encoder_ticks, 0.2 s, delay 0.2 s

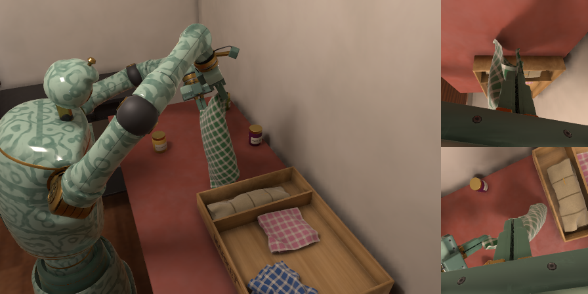R joints 158 15 -116 69 -85 98 26, 598 -91 363, 42 7 -91, -12 -98 -13, 2. L joints 107 32 -66 89 132 -95 -9, 582 52 210, 13 -59 -79, 98 -6 21, 2. Torso joints 196. Base. Camera 239 -1020 906, 28 75 -60, 93 -35 -1
3850,2219,730,2837,1078,3165,2338,2,3267,2408,1295,3066,3548,969,1946,2,196,0,0,2048

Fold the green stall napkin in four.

3834,2237,747,2855,1037,3177,2534,1,3337,2398,1259,3045,3561,904,2001,0,197,0,0,2048
